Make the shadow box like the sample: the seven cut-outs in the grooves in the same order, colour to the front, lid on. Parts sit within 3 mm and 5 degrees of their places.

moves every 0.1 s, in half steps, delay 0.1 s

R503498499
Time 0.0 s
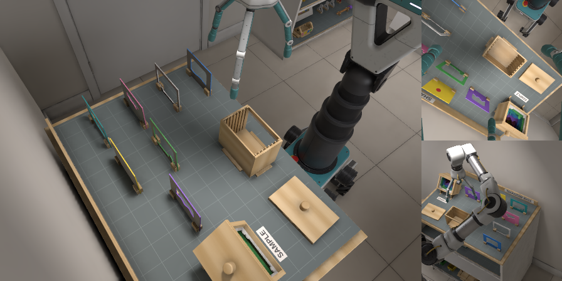C557 R522625376500600500570500429175t500404700i583548700m417548700e505568462

B504496500
B514488500
B525477500
B532470500
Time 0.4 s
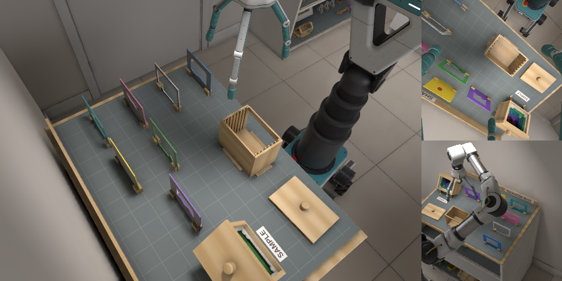C557 R519625375500600500570500429175t500404700i583548700m417548700e502568462

B531470501
B523479501
B511491500
hold
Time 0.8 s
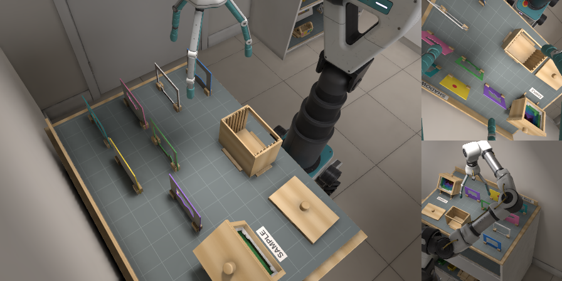C557 R500626377501600500570499428175t500404700i583548700m417548700e486569462

hold
hold
hold
R495500507
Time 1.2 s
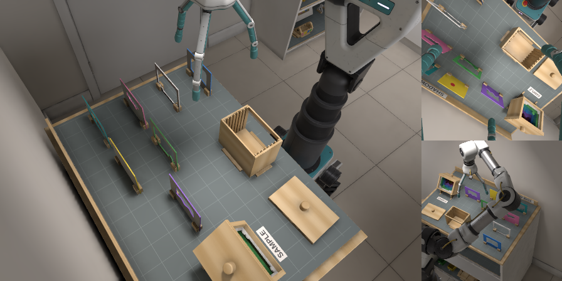C557 R504625374500600500570500429175t500404700i583548700m417548700e486568459

hold
hold
hold
hold
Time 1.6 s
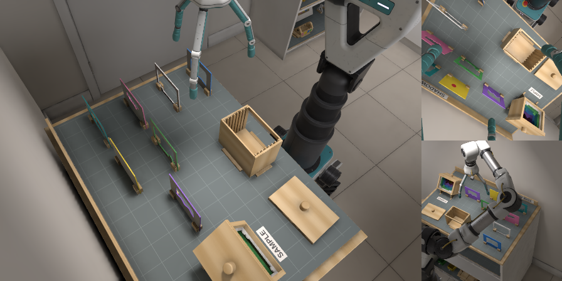C557 R502625376500600500570500429175t500404700i583548700m417548700e485568462

hold
R506496499500484500500t500503500i497499500m503499500
R503496499500464500500t500509500i492496500m508496500
R502496501500430500500t500512500i490494500m510494500
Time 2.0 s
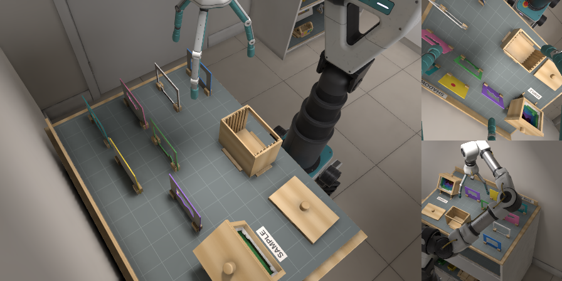C557 R503625376500600500573500432175t500406700i581547700m419547700e485568461

R502496501500402500500t500511500i491494500m509494500
R504498501500380500500t500511500i491494500m509494500
R506498499500372500500t500511500i491495500m509495500e488524496
R504498501499370502500t500511500i490495500m510495500
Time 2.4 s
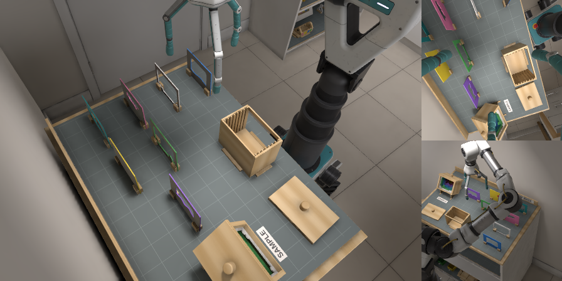C557 R502625376501600500598499481143t500422700i568539700m432539700e484572460

R503496499499370502500t500511500i490495500m510495500
R504498501500370500500t500511500i490494500m510494500
R503498499500370500500t500511500i491494500m509494500
R504498498500370500500t500511500i490494500m510494500e489524495
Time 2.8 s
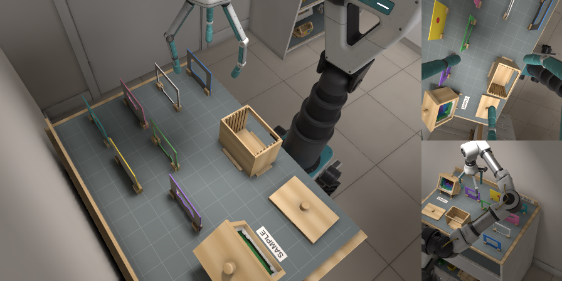C557 R502625376501600500579499561111t500439700i554531700m446531700e482577458

R504498501500370500500t500511500i490494500m510494500e493516500
R504498501499370502500t500511500i490494500m510494500e500500507
R504498501499370502500t500512500i490494500m510494500
R503496499500370500500t500512500i490494500m510494500e498502506
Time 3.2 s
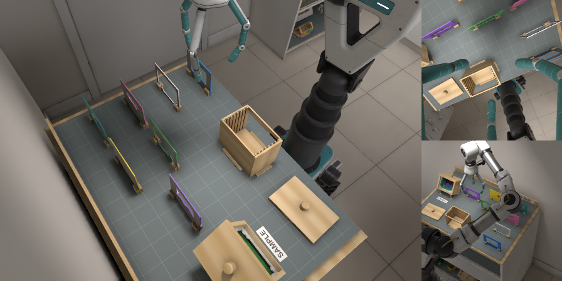C557 R502625376500600500516500599081t500454700i541524700m459524700e481578458

R503498499500370500500t500512500i489494500m511494500e499500504
R503498499500370500500t500512500i489494500m511494500
R501500498500374500500t500513500i489494500m511494500e494512501
R487510491500400500500t500513500i489494500m511494500
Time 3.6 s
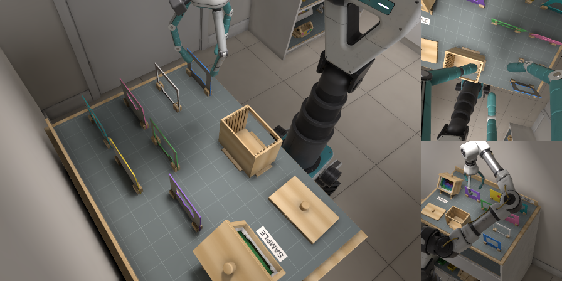C557 R502625376500600500453500588053t500468700i529517700m471517700e481577458

R469524481500428500500t500513500i489494500m511494500
R452538471500448500500t500506500i489494500m511494500
R441546466500454500500t500506500i495497500m505497500
R435550464500452500500t500502499i498499499m502499499
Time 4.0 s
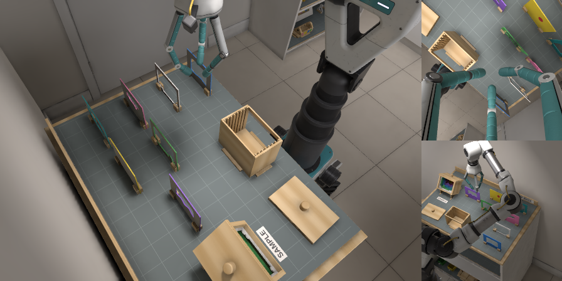C557 R497629372500600500420500559023t500481700i516509700m484509700e480581456

R433552463500452500500t500509498i492496497m507495497
R431550462499452502500t500501500i498499500m502499500
R434550462499452502500e495526479
R434550462499452502500
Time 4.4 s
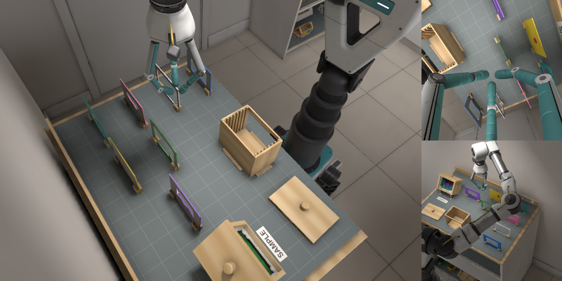C557 R485638366501600501406501535013t500487699i511507699m488507699e478587452

R434552462499452502500
R434552462499452502500
R433552463499450502500
R433550463499450502500
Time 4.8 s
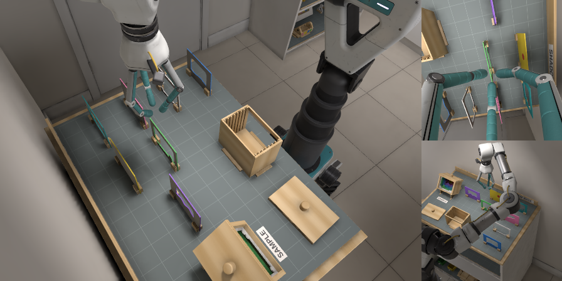C557 R473647360501600501400501508017t500485700i513508700m487508700e478591447

R433552463499450502500
R435554464499452502500
R437558464499452502500
R446566470499452502500
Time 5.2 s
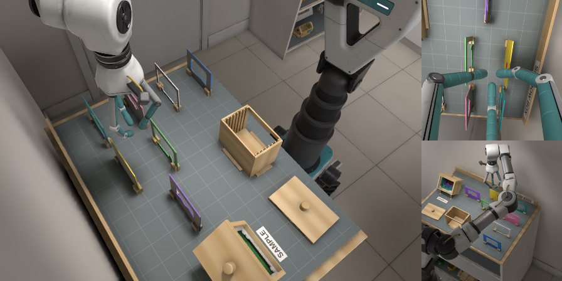C557 R461657353501600500402501479017t500485700i513508700m487508700e478596441

R453572472499452502500
R465580480499452502500
R476584486499454502500
R489578492499464502500
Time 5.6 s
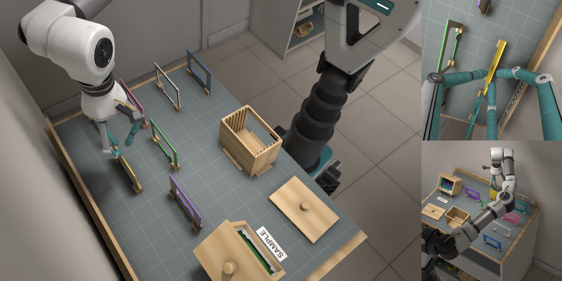C557 R453669349500600500412501453017t500485700i513508700m487508700e478603435

R498564496499478502500
R503540499
hold
hold
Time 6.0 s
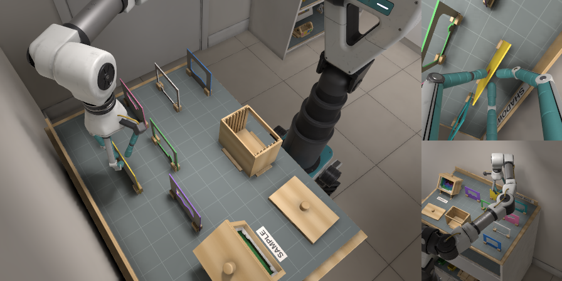C557 R452680348500600500419500442017t500485700i513508700m487508700e478608434

R503498499500500500500
hold
hold
hold
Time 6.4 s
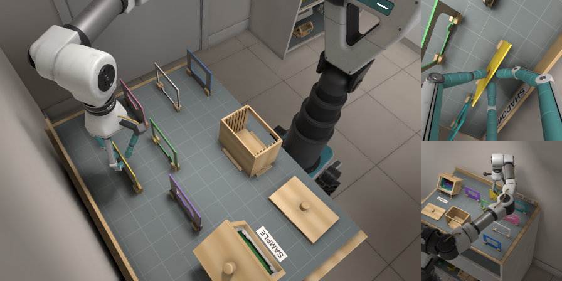C557 R452680348500600500419500442017t500485700i513508700m487508700e478609434

hold
R504496501
R506494502
hold
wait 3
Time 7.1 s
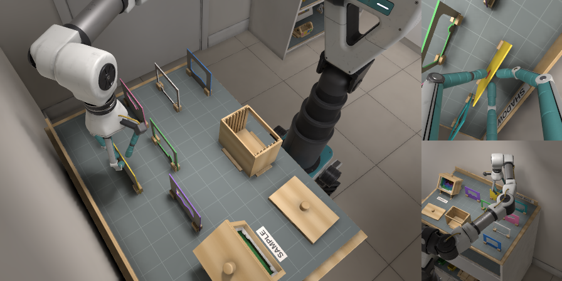C557 R452680348500600500419500442017t500485700i513508700m487508700e478609434

R501498503t500505500i496497500m504497500
R499498504
Rt500505500i496497500m504497500
Rt500505500i495497500m505497500
Rt500505500
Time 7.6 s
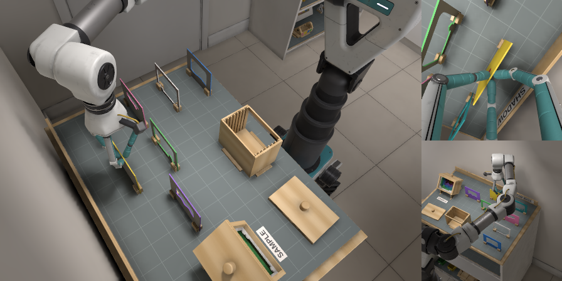C557 R452680349500600500419500442005t500491700i508505700m492505700e477609435

Rt500501500i495497500m501500500
Rt500504498i496497498m504497498
Rt500512495i487492494m513491494
Rt500519492i479487489m521487489
Rt500520492i477486488m523486488
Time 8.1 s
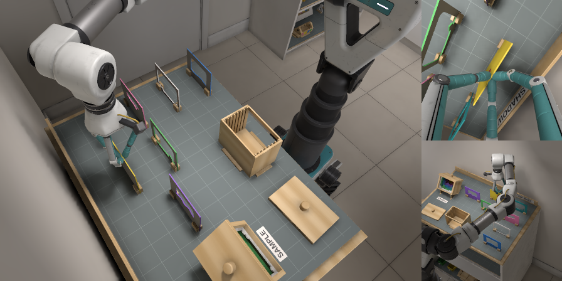C557 R452680349500600500419500442000t500493699i505504699m495504699e477609435

hold
R503494499
R503484499i478485488
R503470499
R504442501
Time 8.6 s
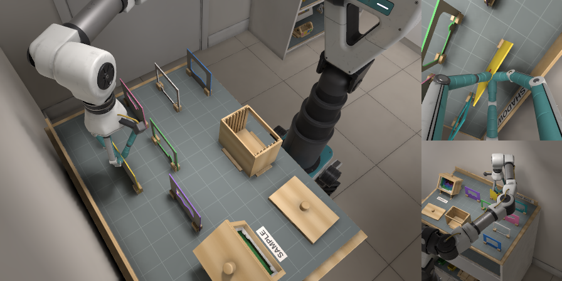C557 R452679349500600500419500442000t500494699i504504699m496504699e478608435

R510416502
R527390504
R548380509e506442509
R575388515e505444518
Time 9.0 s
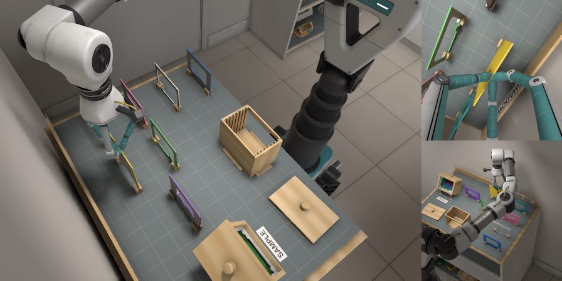C557 R454665349500600500419500442000t500494699i504504699m496504699e478601435

R600404521e501454530
R621428526e499466533
R633446526
R639464528
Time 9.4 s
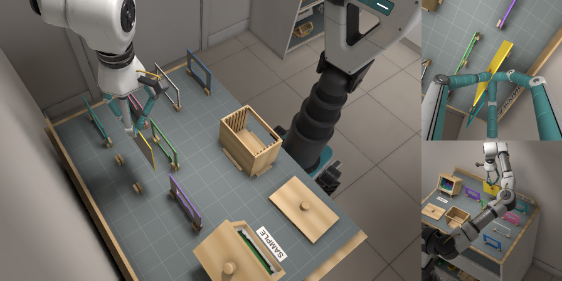C557 R467651352500600500419499442000t500494699i504504699m496504699e479594439

R640476529
R643488529i479484488
R643494529
R645496530
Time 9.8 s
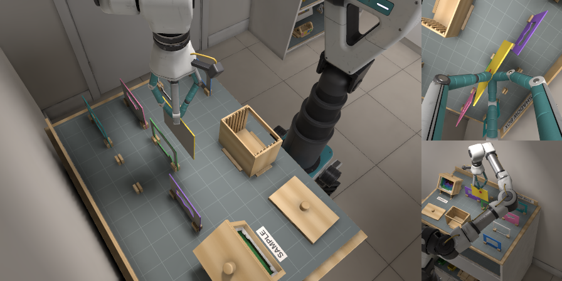C557 R490647357499600500419499442000t500494699i504504699m496504699e478591443

R643498529e505488493
R636502529e506488487
R624506525e509488480
R594516519
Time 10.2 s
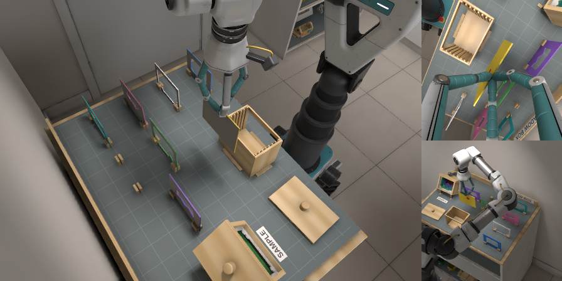C557 R513646361499600500418499442000t500494699i504503699m496504699e479589442

R561522511
R530518506
hold
hold
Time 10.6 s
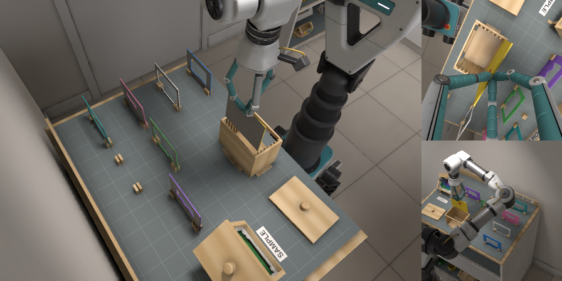C557 R526650364500600500418500442000t500494699i504503699m496504699e480589439

R503498499
hold
hold
hold
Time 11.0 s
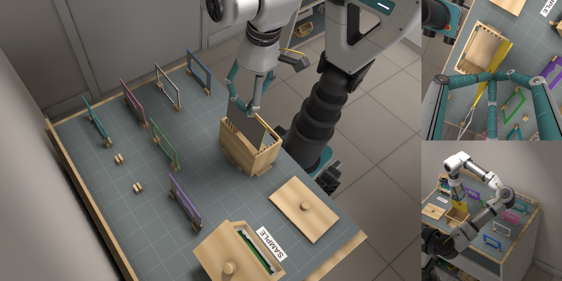C557 R526650364500600500419500442000t500494699i504503699m496504699e480589439

R502504501500502500500
R501510503
R501516503
R502520501
R503532499i480483488m521485489
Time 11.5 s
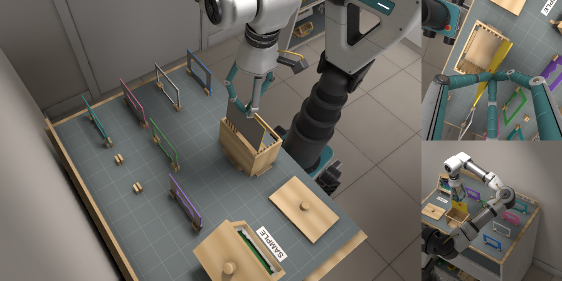C557 R526652364500600500418500443000t500494699i504503699m496504699e480590439

R503548499
R504570501
R503586499
R503590499e491540503
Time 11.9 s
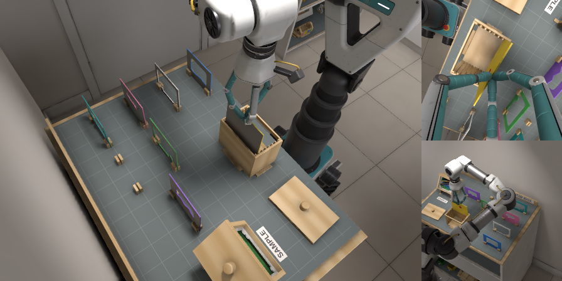C557 R525659364500600500418500443000t500493699i504503699m496503699e479594439

R503584499
R503556502
R504528501
hold
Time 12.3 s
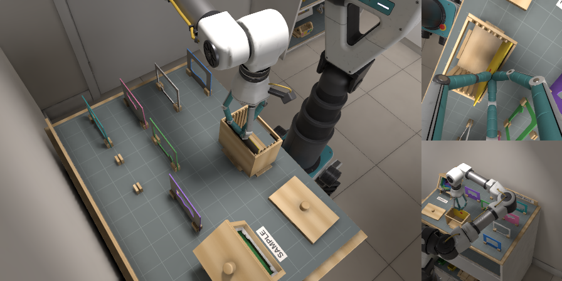C557 R526673364500600500418500443000t500493699i504503699m496503699e477600439

hold
hold
R503502499t500514494i485487491m516489492
R503506499t500505499i495496498m505496498
Rt500499500i501500500m499500500
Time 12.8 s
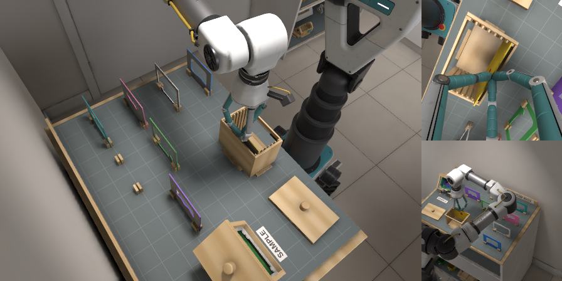C557 R526675364500600500418500443000t500493699i504503699m496503699e477601439

Rt500499500i501501500m499501500
R503496499t500499500i501501500m499501500
R502490501t500499500i502501500m498501500
R498472503t500495500i507504500m494503500
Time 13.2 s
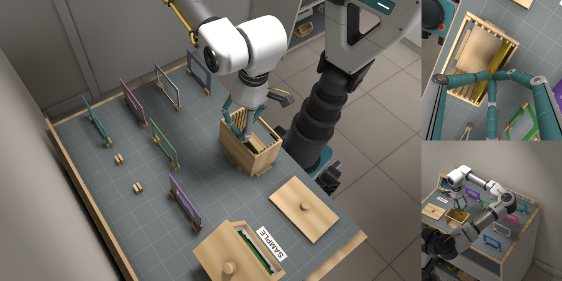C557 R526676364500600500418500443002t500491699i505504699m494504699e477601439

R487458508t500493499i509504500m492504500
R454456524t500495500i506503500m494503500
R418466541t500499500
R387480553
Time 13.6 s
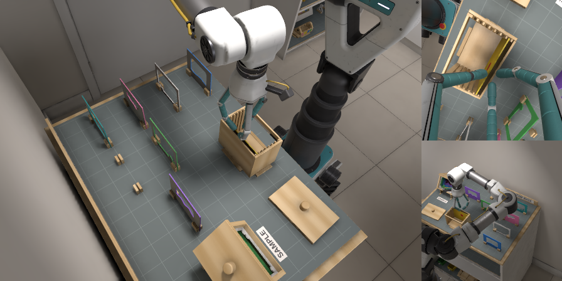C557 R523670366500600500418500443018t500484699i514508699m487508699e477599441

R375490561e482510610
R373498563
R373500563
R373500560
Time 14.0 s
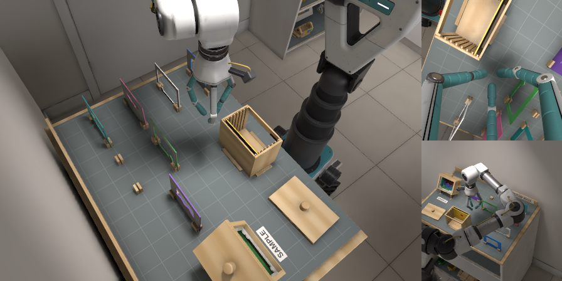C557 R503668375501600500418500443018t500485699i514508699m486508699e474601459

R372500562
R373500560
R375500561e507510571
R375502561501502503500e509508565
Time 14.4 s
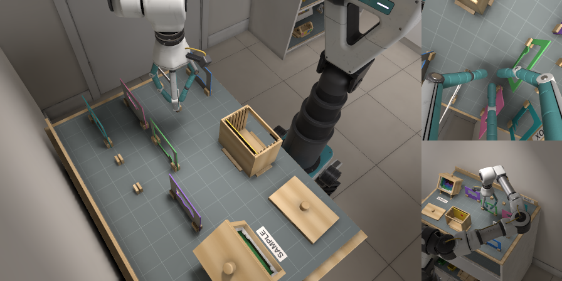C557 R481669385501600500418501443018t500485699i514508699m486508699e474604474

R375506561e508508552
R382524557e506516541
R397540550
R433554534
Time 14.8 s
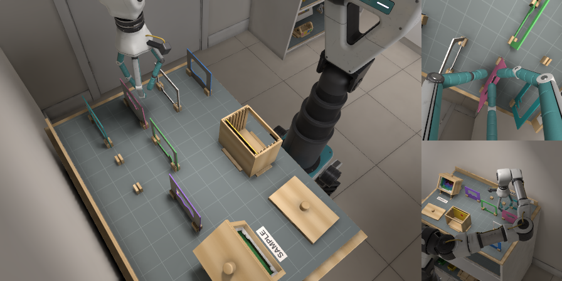C557 R459670396501600500418500443018t500485699i514508699m486508699e475606483

R466554518
R492538504
hold
hold
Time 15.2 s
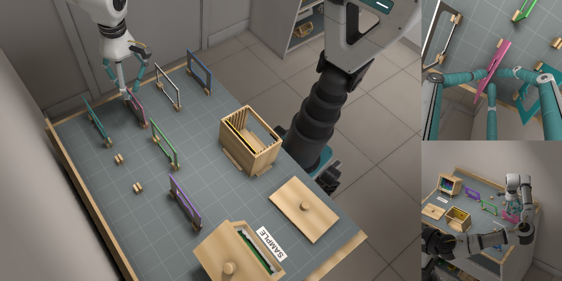C557 R450679400500600500418500443018t500485699i514508699m486508699e476609485

hold
hold
Rt500502500i498499500m501499500
Rt500504500i496498500m503498500
Rt500504500
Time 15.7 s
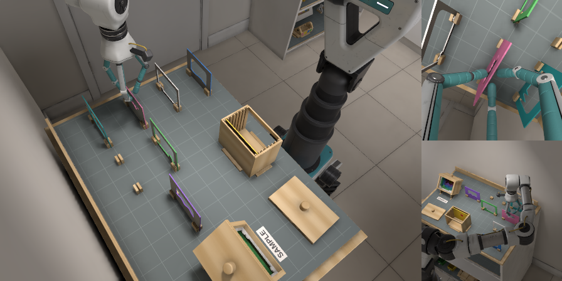C557 R450680400500600500418500443016t500486699i513508699m487508699e476609486

Rt500504500i496498500m503498500
Rt500504500i497498500m503498500
Rt500504500i497498500m503498500
Rt500504500i496498500m503498500
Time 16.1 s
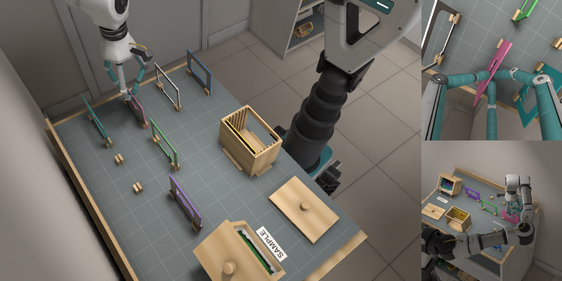C557 R450680400500600500418500443007t500491699i509505699m490506699e476609486

Rt500499500i501500500m504498500
Ri501500500
Rm504497500
Rm504497500
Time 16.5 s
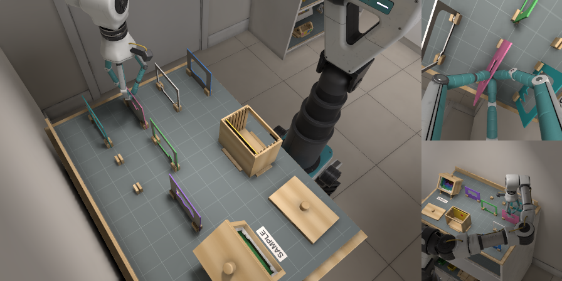C557 R450680400500600500418500443005t500490700i508505699m494504699e476609486

Rt500503499i496498499m503498499
Rt500511496i487493495m511493494
Rt500518493i479488490m519488489
Rt500519492i478487489m522486488
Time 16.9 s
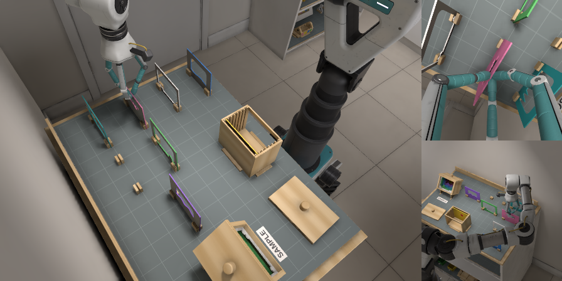C557 R450680400500600500418500443000t500492699i505504699m496503699e475609486

R504496501
R504492501
R503484502
R503470499
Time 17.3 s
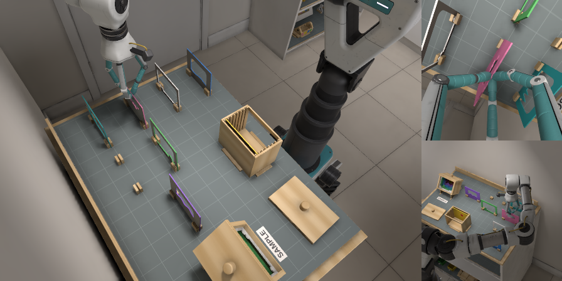C557 R451680400500600500418500443000t500493698i505503698m497503699e476609486

R503444499
R506416499
R515388496
R527372489e503454485
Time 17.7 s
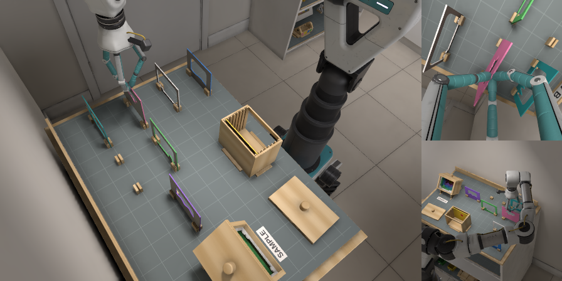C557 R451670400500600500418500443000t500493698i505503698m497503699e476607485

R552376478
R577390466
R604422455
R621450448
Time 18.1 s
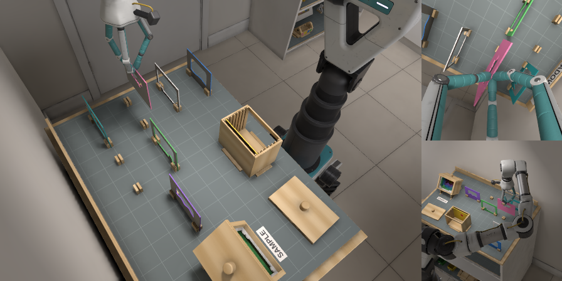C557 R459651396500600500418499443000t500493698i505503698m497503699e476600482

R631476445501498498500
R633488442e498482447
R635496443e499480441
R635498443
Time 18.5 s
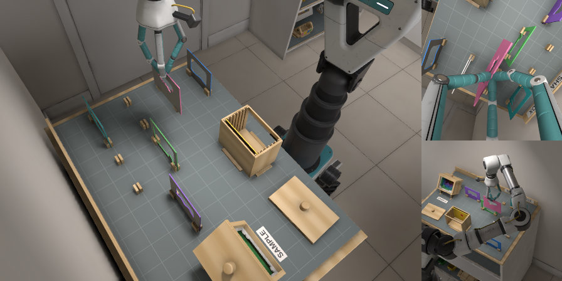C557 R483646386500600500418500443000t500493698i505503698m497503699e476594471

R635498443
R635498443
R636498441
R635500443e514476413
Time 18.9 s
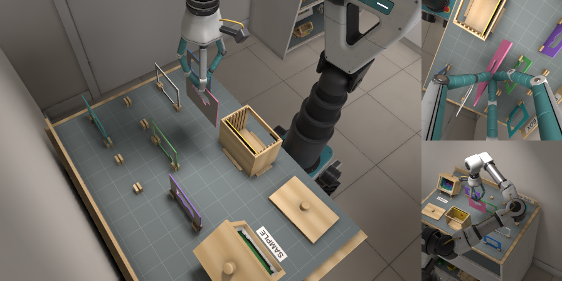C557 R502646377500600500418500443000t500493698i505503698m497503699e476592461

R628502445500498500500
R615506451
R588516464
R558522477
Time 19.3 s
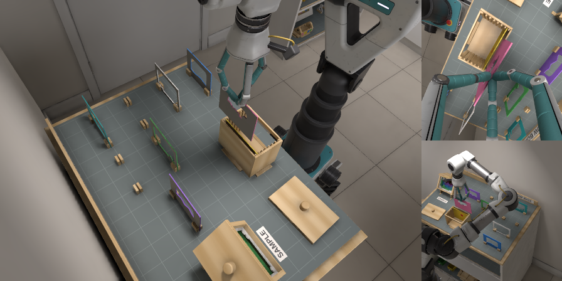C557 R525648367499600501419500442000t500493698i505503698m497503699e480587442

R528518491
hold
R504500501498500499500
R503498499
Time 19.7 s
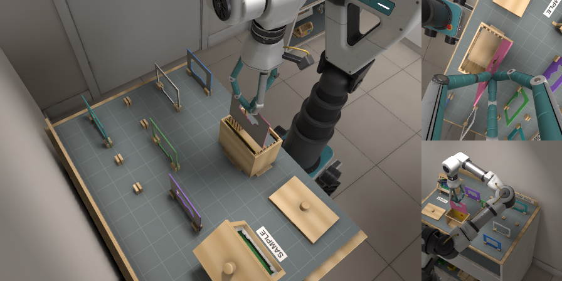C557 R528650366500600500419500442000t500493698i505503698m497503699e480588439

hold
hold
hold
R502504501499502502500
R503510502499504502500
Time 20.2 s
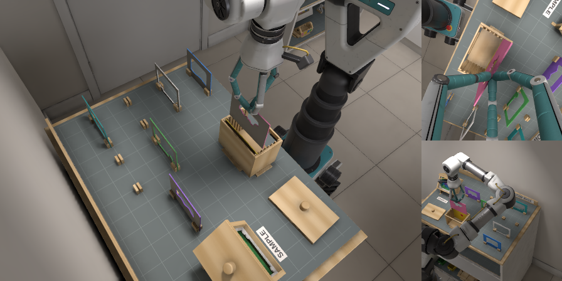C557 R528650366500600500419500442000t500493698i505503698m497503699e480588440

R503516502
R504522501
R503534499
R503548499
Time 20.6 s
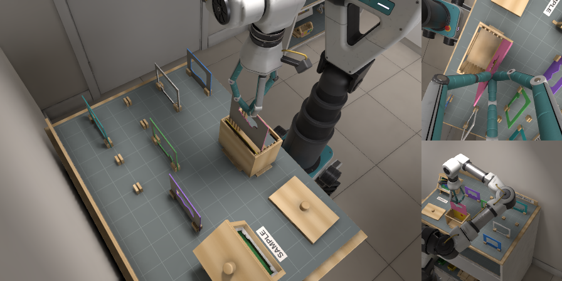C557 R528653366499600499418499443000t500493698i505503698m497503699e480589440

R503568499
R503584499e491534503
R502592501
R502586501499500502500
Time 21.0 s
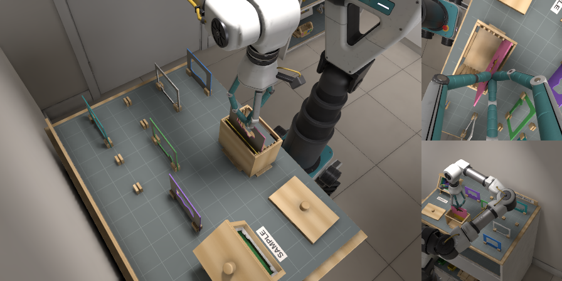C557 R528665366499600500418499443000t500493698i505503698m497503699e478594439

R504560501
hold
R504508501
hold
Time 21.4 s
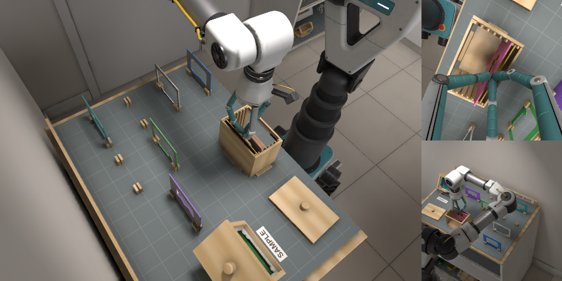C557 R528675366499600499418499443000t500493698i505503698m497503699e478599439

hold
hold
R503502499t500509497i489493495m511493495
R503506499t500499500i500500501m500500501
R503506499i501500500m499500500
